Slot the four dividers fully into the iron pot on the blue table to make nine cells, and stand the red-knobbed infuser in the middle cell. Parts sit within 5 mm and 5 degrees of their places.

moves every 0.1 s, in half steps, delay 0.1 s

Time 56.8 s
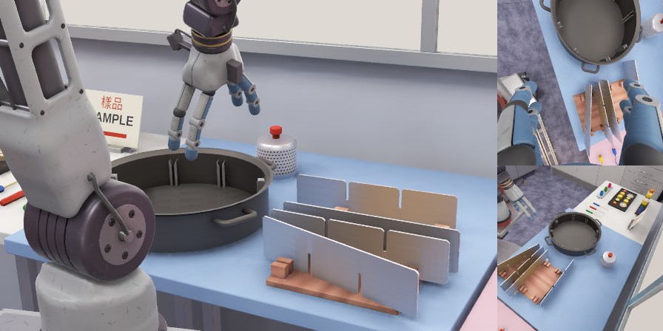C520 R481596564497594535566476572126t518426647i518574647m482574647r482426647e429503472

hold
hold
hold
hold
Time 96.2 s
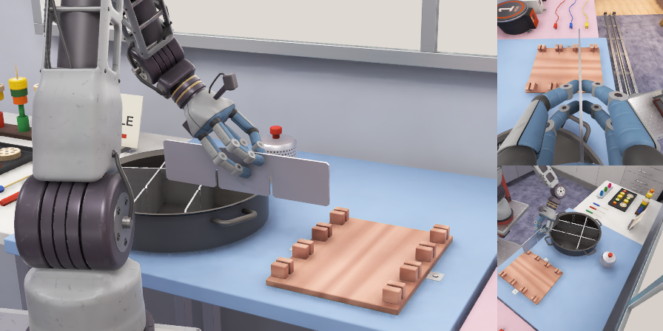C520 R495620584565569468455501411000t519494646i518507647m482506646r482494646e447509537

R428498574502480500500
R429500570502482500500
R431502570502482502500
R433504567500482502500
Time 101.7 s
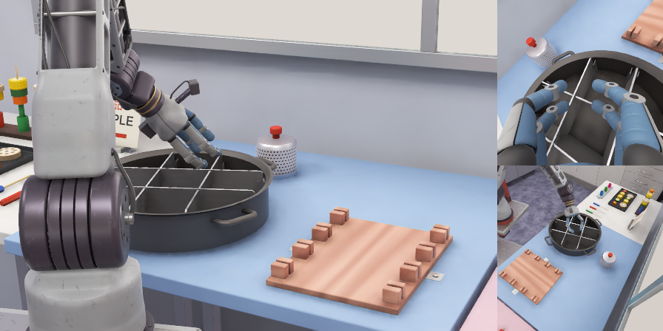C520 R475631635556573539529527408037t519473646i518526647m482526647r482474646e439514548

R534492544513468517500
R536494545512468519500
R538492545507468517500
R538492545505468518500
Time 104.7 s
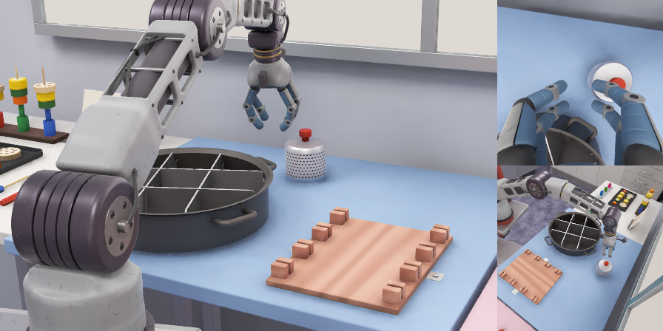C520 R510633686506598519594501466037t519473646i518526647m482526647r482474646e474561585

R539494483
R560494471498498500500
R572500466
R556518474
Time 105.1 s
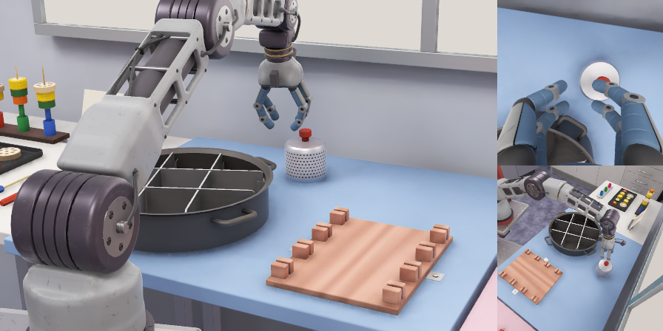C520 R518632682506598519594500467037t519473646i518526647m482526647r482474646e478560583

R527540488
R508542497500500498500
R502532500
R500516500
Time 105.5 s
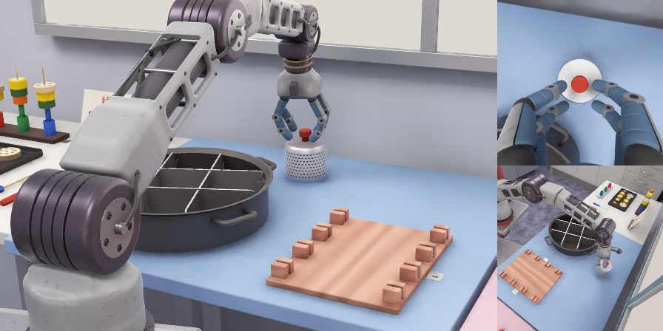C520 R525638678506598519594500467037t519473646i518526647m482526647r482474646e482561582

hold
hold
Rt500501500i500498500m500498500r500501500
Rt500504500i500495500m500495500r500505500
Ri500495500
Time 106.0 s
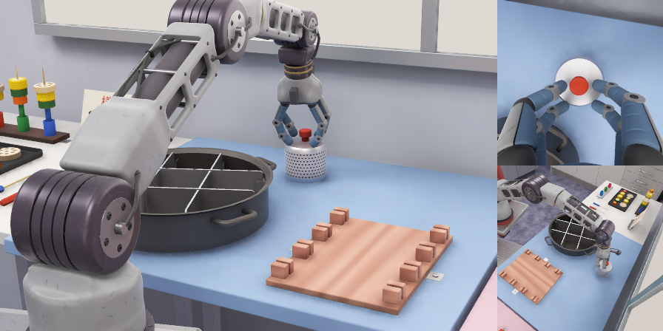C520 R525640678507598519594500467037t519473646i518526647m482526647r482474646e482562582

Rt500504500i500495500m500495500r500504500
Rt500504500i500495500m500495500r500504500
Rt500504500i500495500m500495500r500504500
Rt500504500i500495500m500495500r500504500
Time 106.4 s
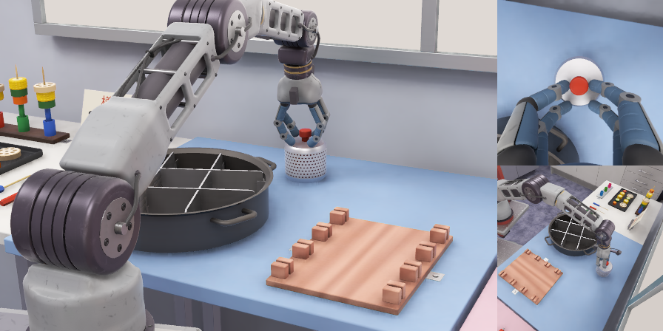C520 R525640678507598519594500467026t519478646i518520647m482520647r482479646e482562582

Rt500499500i500500499m500495500r500504500
Ri500500499m500495500r500504500
Rm500495500r500504500
Rm500495500r500504500
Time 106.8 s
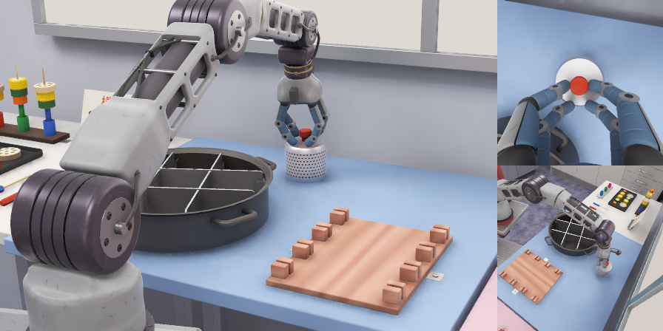C520 R525640678507598519594500467026t519478647i518520647m482514647r482484646e482562582

Rm500495500r500504500
Rm500495500r500505500
Rm500495500r500505500
Rm500495500r500505500
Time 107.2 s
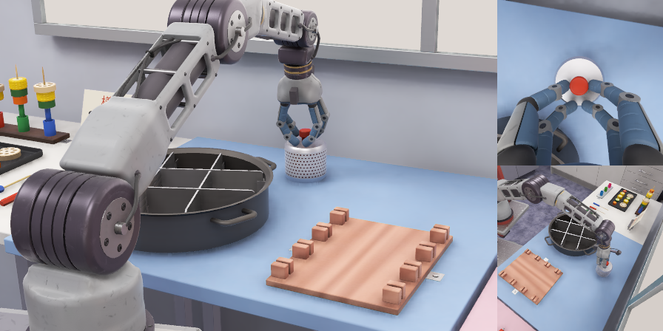C520 R525640678507598519594500467026t519478647i518520647m482509647r482488646e482562582

Rr500505500
Rm500499500r500503500
Rt500511496i500485495m500485492r500514493
Rt499520492i500472488m500472483r500526484
Rt499526488i500464480m500464474r500534476
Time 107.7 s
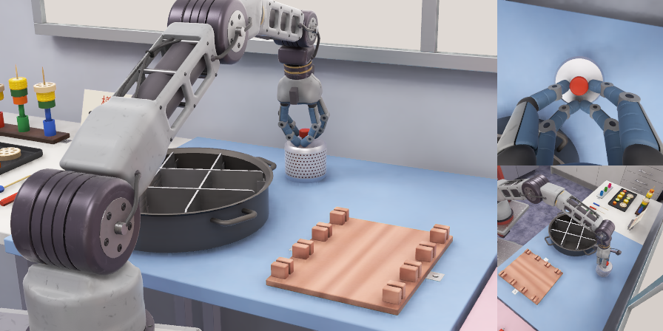C520 R525640678507598519594500467023t519479646i518519646m482505647r482493647e482562582

R500498500i500465481m500466475r500533477
R500482500m500466476
R498460498
R491436493
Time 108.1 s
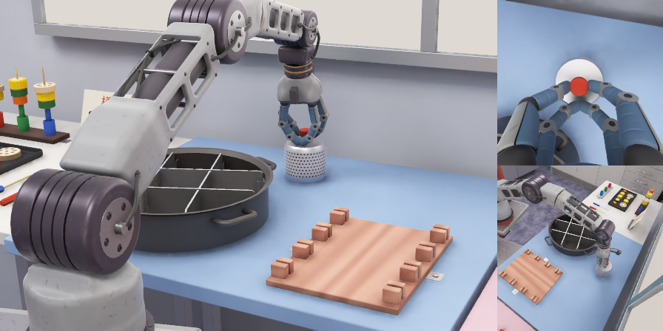C520 R525639678507598519594500467020t518481646i518517646m482503646r482494646e482562582

R481420485
R466418473500498500500
R453426464500496500500
R440440453500494500500
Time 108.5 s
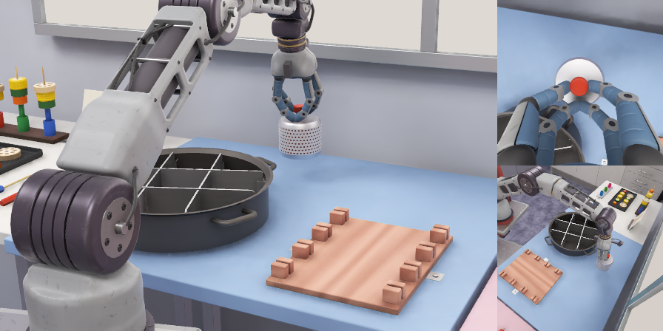C520 R521623675507598519595500468020t518481646i518517646m482503646r482494646e478551577

R432454445500492500500
R425466440500492502500
R421474438498494502500
R419482436498494500500
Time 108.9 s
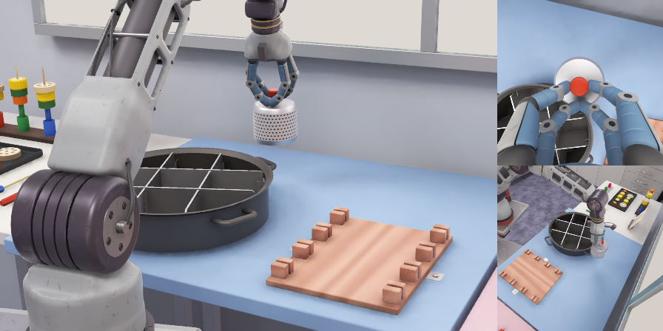C520 R507613664506598520596500473020t518481646i518517646m482503646r482494646e469532565

R417488436500492500500
R419494436500492502500
R421496436498494502500t501524489i499465481
R423498438498494500500i499465481
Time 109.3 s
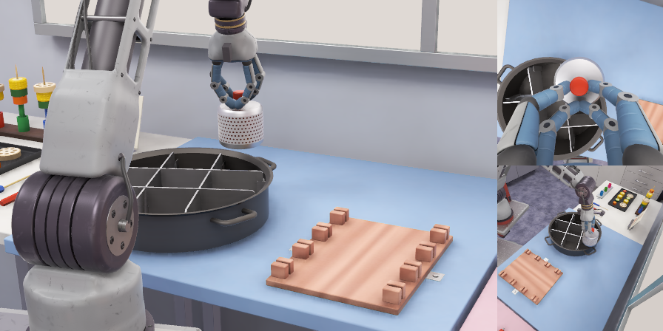C520 R489610650505598520597500478020t518481646i518517646m482503646r482494646e459518551

R425500440500492500500i498465481
R427504444500492500500i498465481
R430508445500494502500i498465481
R436514451498494502500i498465481
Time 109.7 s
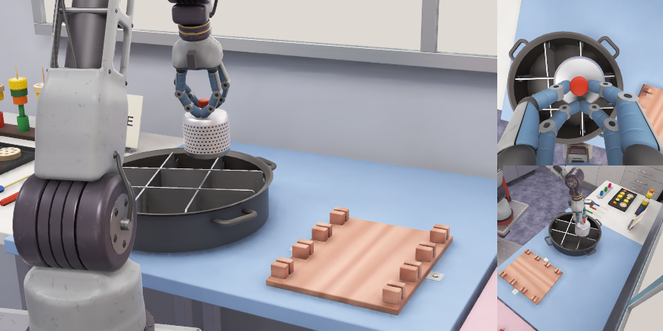C520 R473610637504598520599500483020t519481646i518517646m482503646r482494646e451510539

R444520456i498465481
R464526473500498500500i498465481
R483526485500498500500i498465481
R496520496i498465481
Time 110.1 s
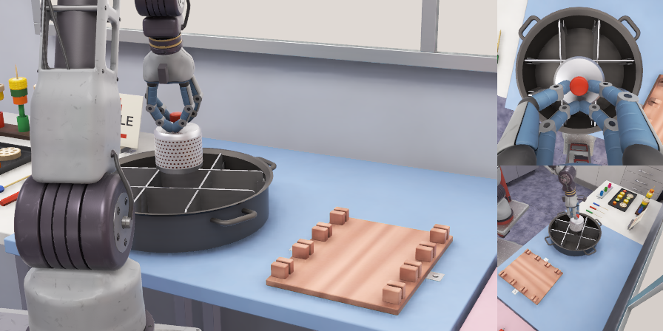C520 R461614628503598520599500486020t519481646i518517646m482503646r482494646e447507533

R500508500i498465481
Ri498465481
R500500500i498465481
Ri498465481
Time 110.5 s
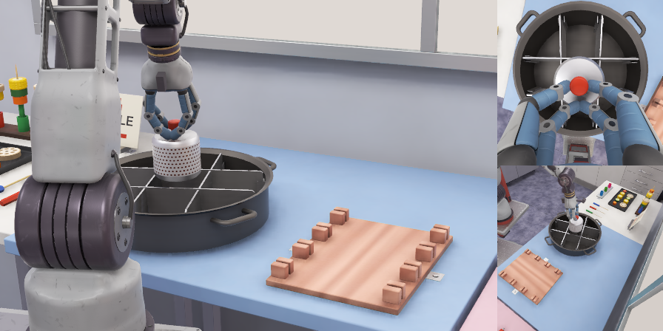C520 R460617627503598520599500486020t519481646i518517646m482503646r482494646e447507534

Ri498465481
R500502500i498465481
R500514500i498465481
R500530500i498465481
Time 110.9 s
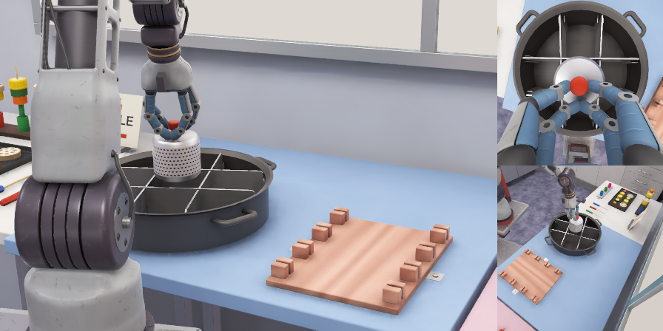C520 R460618627503598520599500486020t519481646i518517646m482503646r482494646e447507534

R500542500i498465481
R500546500500498500500i498465481
R500552500i498465481
R502558500i498465481
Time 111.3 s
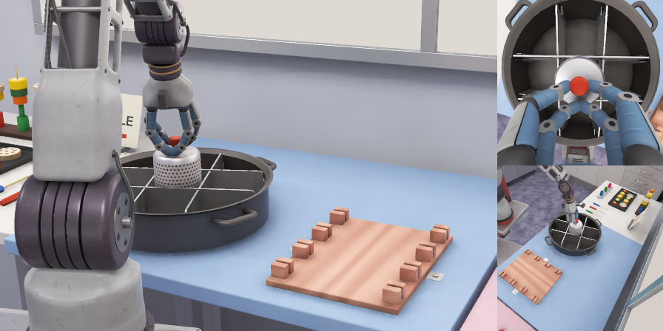C520 R460627627502598520599500487020t519481646i518517646m482503646r482494646e447509538

R502550500i498465481
R500538500i498465481
R498528498i498465481
R500522500i498465481
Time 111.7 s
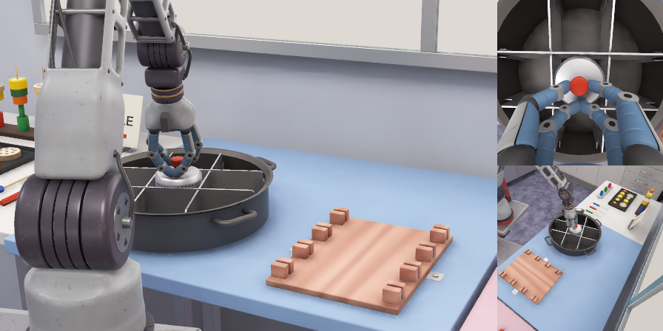C520 R460637627502598520599500487020t519481646i518517646m482503646r482494646e448512544

R500512500i498465481
Ri498465481
Ri498465481
Ri498465481
Rt500519492i499473487m500473483r500526484
Rt500506498i499490497m500490496r500509496
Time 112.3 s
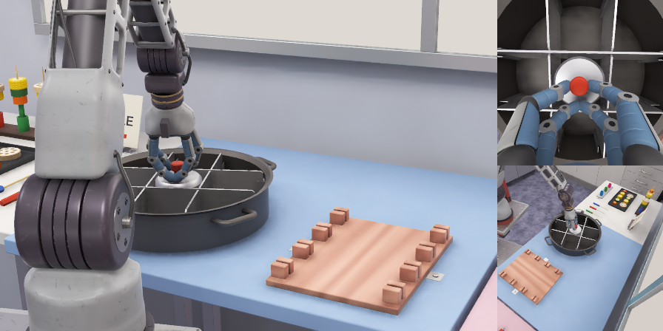C520 R460639627502598520599500487022t519480646i518518646m482504647r482493646e449513545

Rt500499500i500500501m500500501r500500501
Ri500501500m500501500r500499500
hold
Rt500499500i500500499m500501499r500500499
Rt500497500i500502500m500503500r500498500
Rt500493500i500506500m500509500r500493500
Ri500507500m500515500r500487500
Rt500497500i500504500m500519500r500483500
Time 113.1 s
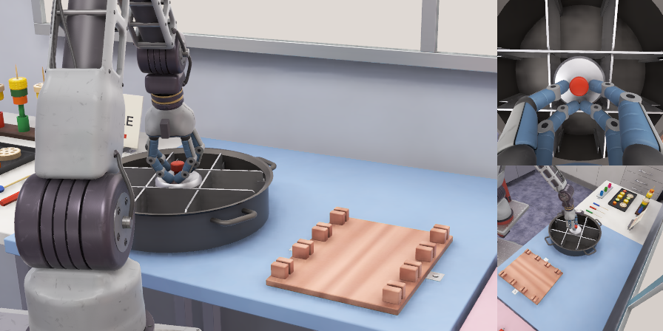C520 R460639627502598520599500487030t519476646i518521646m482507646r482490646e449513546

R500498500m500520499r500483500
R500484500t500497500i500503500m500520499r500483500
R500466500t500493500i500507500m500511500r500491500
R500448498t500490500i500510500m500506501r500494500
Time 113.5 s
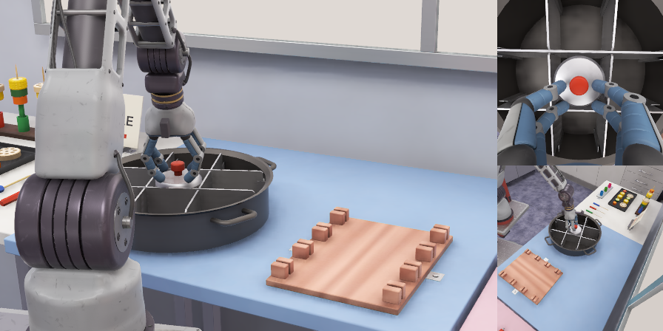C520 R460638627502598520599500487038t519472646i518526646m482529645r482471646e449513545

R500438494t500489501i500511501m500504502r500495501
R498434480t500494500i500507500m500503501
R495436466i500503500
R494438452t499501500
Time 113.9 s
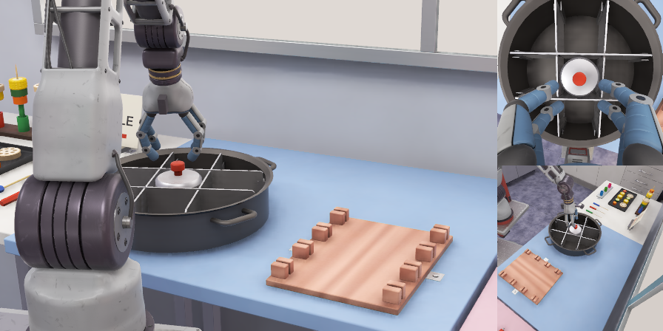C520 R460626625502598520599500487061t519460647i518537647m482537647r482464647e447509536

R491444442t499502500
R491450439t500503500
R491456440t500502500
R494466452
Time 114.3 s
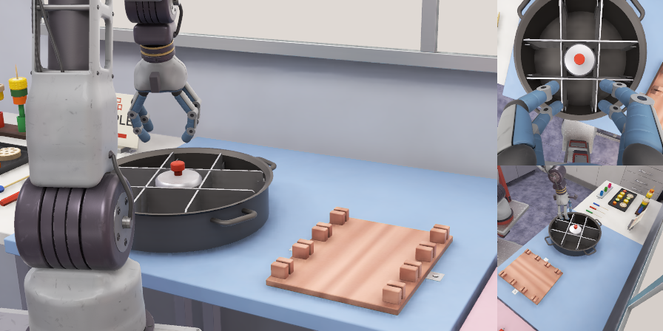C520 R458613613502598520599500487060t518462646i518538647m482537647r482463647e445503520

R496478468
R499490486
hold
R500500500
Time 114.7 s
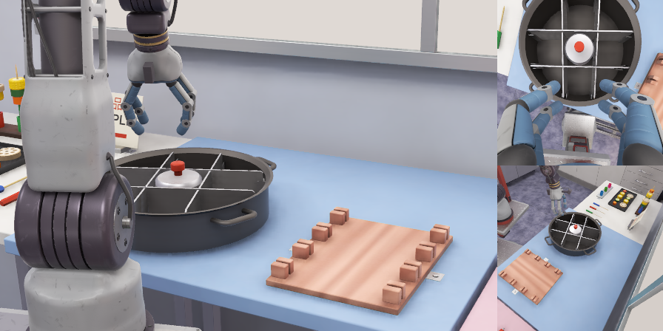C520 R457608606502598520599500487059t518463646i518537647m482537647r482463647e443501511

hold
hold
hold
hold
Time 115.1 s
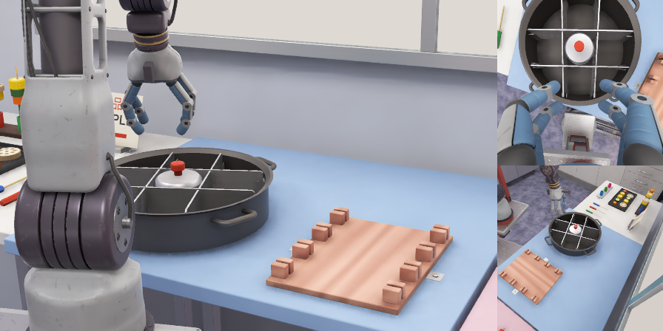C520 R457608606502598520599500487059t518463646i518537647m482537647r482463647e443501511

hold
hold
hold
hold
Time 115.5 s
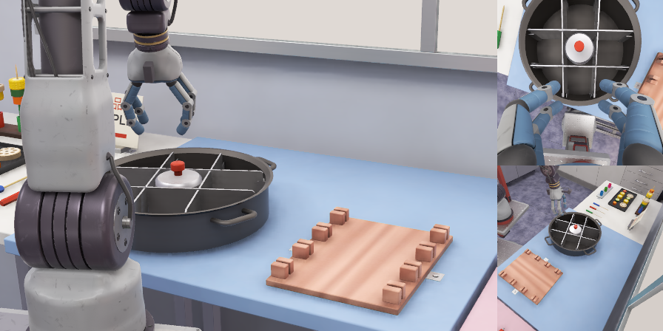C520 R457608606502598520599500487059t518463646i518537647m482537647r482463647e443501511

done
